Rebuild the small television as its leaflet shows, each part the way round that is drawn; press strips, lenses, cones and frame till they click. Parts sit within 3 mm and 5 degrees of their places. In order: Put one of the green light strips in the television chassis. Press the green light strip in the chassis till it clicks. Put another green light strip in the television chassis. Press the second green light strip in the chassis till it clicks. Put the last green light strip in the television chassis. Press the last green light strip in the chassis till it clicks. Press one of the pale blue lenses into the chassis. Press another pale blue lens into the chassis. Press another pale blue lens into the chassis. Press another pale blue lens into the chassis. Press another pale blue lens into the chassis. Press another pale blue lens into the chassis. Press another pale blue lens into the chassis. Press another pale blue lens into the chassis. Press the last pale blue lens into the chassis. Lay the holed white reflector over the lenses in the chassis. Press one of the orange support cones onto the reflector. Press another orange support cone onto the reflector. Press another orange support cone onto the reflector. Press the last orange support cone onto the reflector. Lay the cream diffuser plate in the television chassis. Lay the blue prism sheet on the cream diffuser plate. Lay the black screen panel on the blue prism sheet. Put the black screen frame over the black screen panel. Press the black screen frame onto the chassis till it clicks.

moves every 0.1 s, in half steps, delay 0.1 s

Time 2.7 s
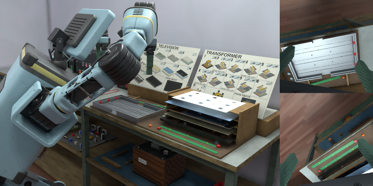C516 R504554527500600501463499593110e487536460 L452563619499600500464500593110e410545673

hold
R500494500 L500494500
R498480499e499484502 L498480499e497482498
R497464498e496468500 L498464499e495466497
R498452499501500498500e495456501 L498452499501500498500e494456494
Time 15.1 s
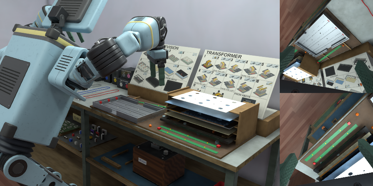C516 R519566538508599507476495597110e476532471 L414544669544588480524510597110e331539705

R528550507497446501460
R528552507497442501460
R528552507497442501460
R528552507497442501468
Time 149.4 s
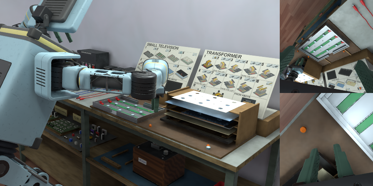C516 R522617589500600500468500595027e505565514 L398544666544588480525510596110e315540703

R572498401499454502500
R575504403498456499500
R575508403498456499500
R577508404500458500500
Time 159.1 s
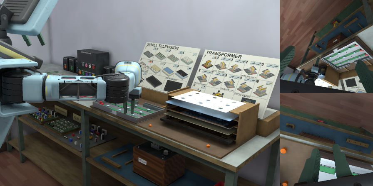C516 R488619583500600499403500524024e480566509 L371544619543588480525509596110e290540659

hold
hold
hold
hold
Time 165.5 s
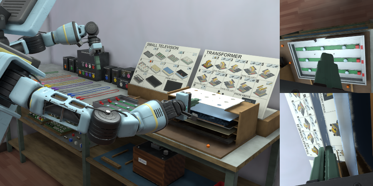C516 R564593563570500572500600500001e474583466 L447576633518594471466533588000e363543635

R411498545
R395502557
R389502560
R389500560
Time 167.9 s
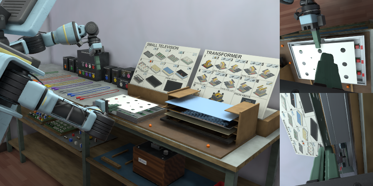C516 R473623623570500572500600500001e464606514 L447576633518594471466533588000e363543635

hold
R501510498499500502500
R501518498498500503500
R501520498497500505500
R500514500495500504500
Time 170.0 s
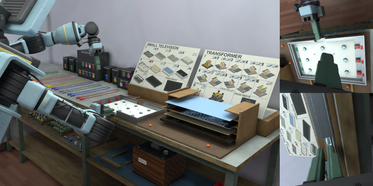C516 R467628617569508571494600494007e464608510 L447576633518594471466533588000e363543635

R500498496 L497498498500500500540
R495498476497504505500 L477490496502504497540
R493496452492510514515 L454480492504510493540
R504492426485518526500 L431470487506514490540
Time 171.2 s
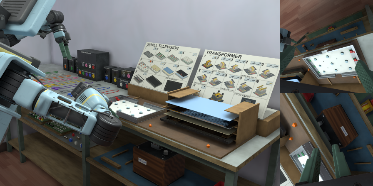C516 R475624570562574525429567477022e472599489 L406559625532592478497524597110e321538656

R516488393489530551500e509454422 L409462482509518489500
R514486397492530553500e506440413 L409460482508520486500
R513484399492532553500e499442411 L411462483507520488500
R513484403493532552500 L415464483509518489500
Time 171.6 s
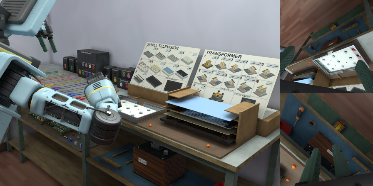C516 R478621545528596505404529494022e473586467 L384550621539590480515516598110e299539657

R512484412495528548500 L423466485508516491500
R510486432497522537500 L442474489505512491500
R506490455498514524500 L460482493503508495500
R501496478497506512500 L480492498501504498500
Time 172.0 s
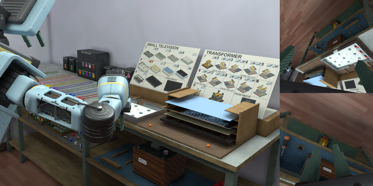C516 R480618530503600501400503509022e471579456 L371545619543588480524510597110e290540656

hold
R501500498 L500500500
hold
hold
hold
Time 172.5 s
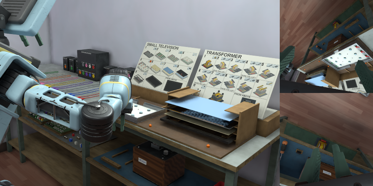C516 R480617528499600500401499510022e470578454 L370544619543588480525510596110e288540656

B503501500
B513502500
B526504500
B539506501
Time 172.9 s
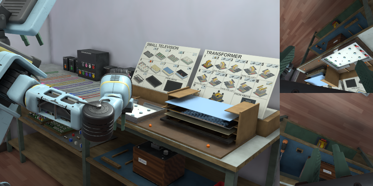C516 R481617531500600500401500510022e471578456 L371543621543588480525509596110e289540658

B549508501
B556509501
B560509500
B562509501
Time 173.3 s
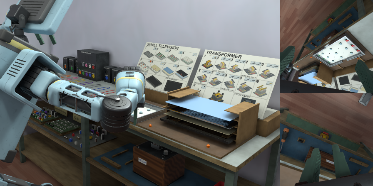C516 R497617553500600500400500510022e487578478 L386544642543588480524510596110e304540679

R502502501 B560509501
B554509501
B546508500
B535506500
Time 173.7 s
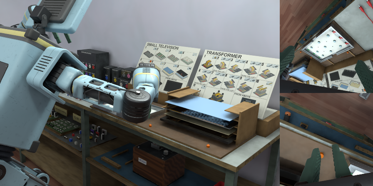C516 R511618573499600499400499510022e501578498 L400544663543588480524510596110e318540699

B522503500
B510501500
hold
hold
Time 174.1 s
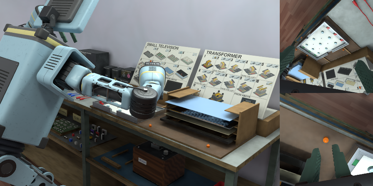C516 R515618578499600499400499510022e505578503 L404544668543588480524510596110e321540705

hold
hold
hold
hold
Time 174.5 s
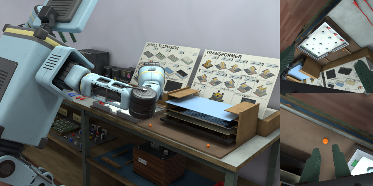C516 R514617578499600500400499510022e505578503 L404544667543588480524510596110e321540704

hold
R503510502
R505518503500502500500
R503514502
hold
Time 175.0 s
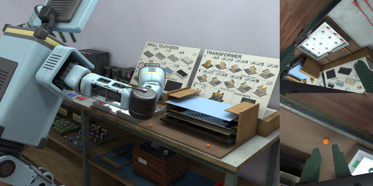C516 R515619578499600499401499510022e505579503 L404544667543588480524510596110e321540704

hold
hold
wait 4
R500520500
R501542503
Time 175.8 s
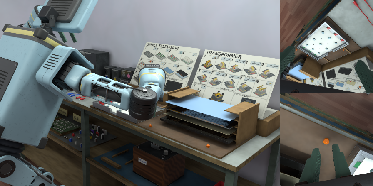C516 R515620578500600500401500511022e505579503 L404544667543588480524510596110e321540704

R502546501
R502538501
R500532500
R497528501
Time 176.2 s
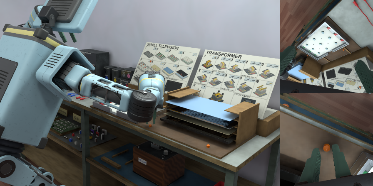C516 R515629579499600500401499511022e504581503 L404544667543588480524510596110e321540704

R500516500
R500504500
R500500500
R500500500500500500485
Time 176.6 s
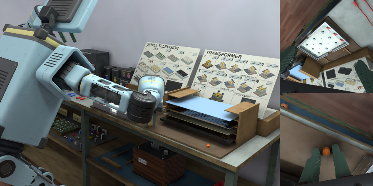C516 R515632579499600500401499511022e504582503 L404544667543588480524510596110e321540704

R500500500
hold
hold
R500500500500500500495
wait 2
R499478502
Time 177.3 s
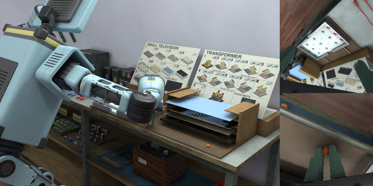C516 R515632579499600500401499511012e504582503 L404544667543588480524510596110e321540704

R494458510
R480454539
R461464567499500502500
R449478591e528522595
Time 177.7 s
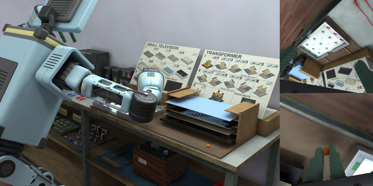C516 R511624586499600500401499511012e507585511 L403544667543588480524510596110e321540704

R443490601e527502604
R440500606e524492606
R440510604e514496608
R446512593e506494596
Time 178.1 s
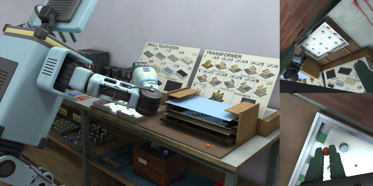C516 R498623609499600499401499511012e511585535 L403544667543588480524510596110e321540704

R454510579e500496583
R466508559e496502562
R477506540
R491502520
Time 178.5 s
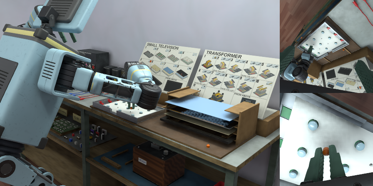C516 R490625622499600499401499511012e511585550 L403544668543588480524510596110e321540704

hold
hold
hold
hold
R498510499
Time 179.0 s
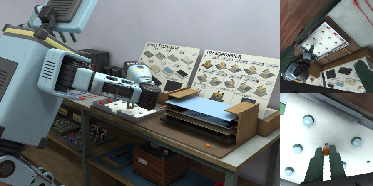C516 R490625623499600499401499511012e511585550 L404544667543588480524510596110e321540704

R498520499
R500522500
R502520501
R500518500
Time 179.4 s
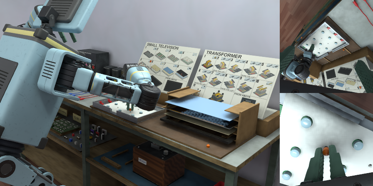C516 R490629623499600499401499511012e510587550 L404544667543588480524510596110e321540704

R500518500
R500522500
R500526500
R500526500
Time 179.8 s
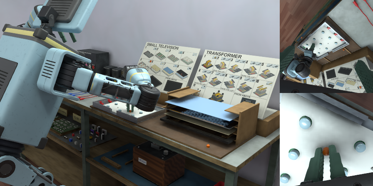C516 R489630623499600500401499511012e510587549 L403544667543588480524510596110e321540704

hold
hold
R500512500
R500502500499500502510
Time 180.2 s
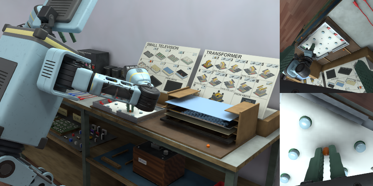C516 R489630623499600500401499511012e510588550 L403544667543588480524510596110e321540704

R500498500500500500508
hold
hold
R501496498
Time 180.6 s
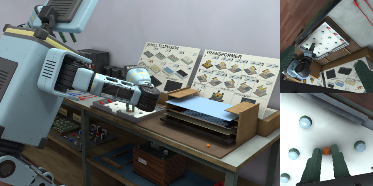C516 R489630623499600500401499511020e510588550 L403544667543588480524510596110e321540704

R505478496
R512460488
R535466460500500500503
R563484428
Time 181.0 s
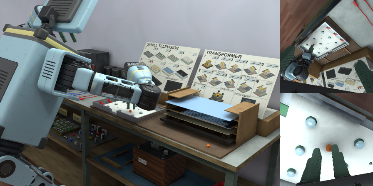C516 R491625621499600500401499510020e511585549 L403544668543588480524510596110e321540704

R578494409
R583494405e499472391
R584494403e493464394
R584496403
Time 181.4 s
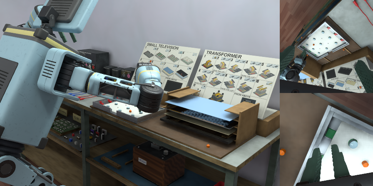C516 R511623599499600500401499511023e511579523 L404544667543588480524510596110e321540704

R585498402
R585496402
R584496403
R584496403
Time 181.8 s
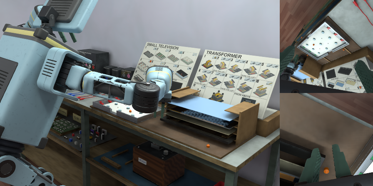C516 R527622580499600500401499511023e508574508 L404544667543588480524510596110e321540704

R585496402
R584496403
R584498403
R584496403
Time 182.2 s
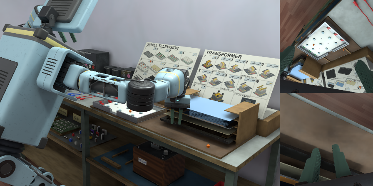C516 R545621559499600500401499511023e503569497 L403544667543588480524510596110e321540704

R584496403
R584498403
R575498414
R566498427
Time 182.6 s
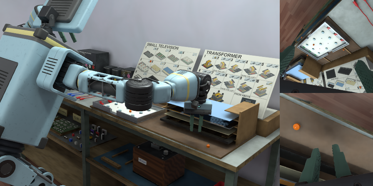C516 R566620536498600501401498511023e501568494 L404544667543588480524510596110e321540704

R550498446
R532498465e510500515
R516500484e505496507
hold
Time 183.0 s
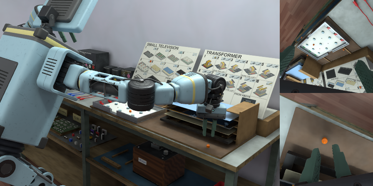C516 R573620528498600501401498511023e503569497 L404544667543588480524510596110e321540704

hold
hold
R500520500
R500542500
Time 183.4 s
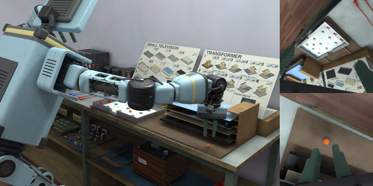C516 R574621528499600500401499511023e503568497 L403544667543588480524510596110e321540704

R501546503
R501538503
R500532500
R500528500
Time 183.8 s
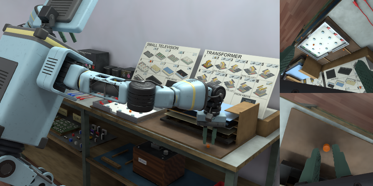C516 R574630528499600500401499511023e503571498 L404544667543588480524510596110e321540704

R500516500
hold
hold
R498500499500500500484
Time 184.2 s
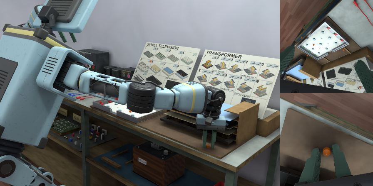C516 R574633528499600500401499511023e503571498 L404544667543588480524510596110e321540704

hold
hold
hold
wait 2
R497478505
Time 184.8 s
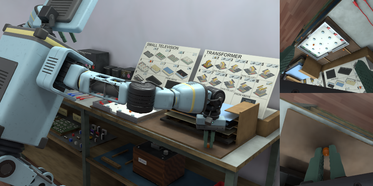C516 R573633528499600500401499511012e503571498 L404544667543588480524510596110e321540704

R489458515
R464460542
R436474569
R419484587
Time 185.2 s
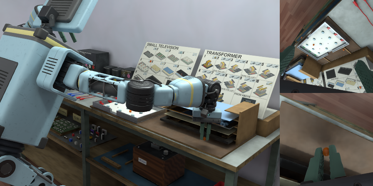C516 R568626534499600500401499511012e502569496 L404544667543588480524510596110e321540704

R412486595
R408486599
R408486599
R409486600e515506525
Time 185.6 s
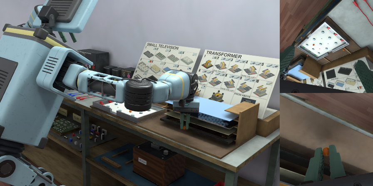C516 R549622554500600500401500511012e501568494 L404544667543588480524510596110e321540704

R409486600
R412486604
R415492606
R423496608
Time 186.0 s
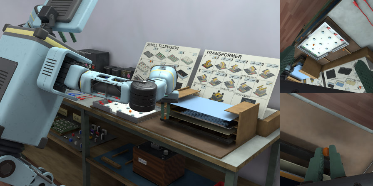C516 R529619576500600499401500511012e505571501 L403544667543588480524510596110e321540704

R429502614e530530599
R438510619e526528610
R446516621e519528615
R448518620e508528621
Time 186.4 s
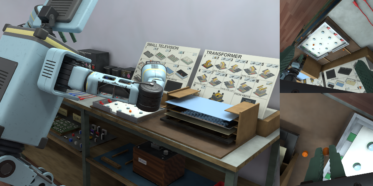C516 R515620601499600499401499511012e511578522 L404544667543588480524510596110e321540704

R448518620e499524625
R453516612e492518613
R460514597e487512597
R469510572
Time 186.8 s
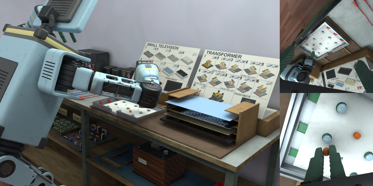C516 R503624628499600499401499511012e511583553 L404544668543588480524510596110e321540704

R480506546
R491504523
hold
R500500500
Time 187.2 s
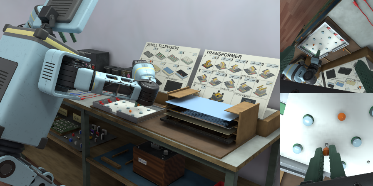C516 R500625634499600499401499511012e509584559 L404544667543588480524510596110e321540704

hold
R500502500
R501510498
R501520498
R500522500
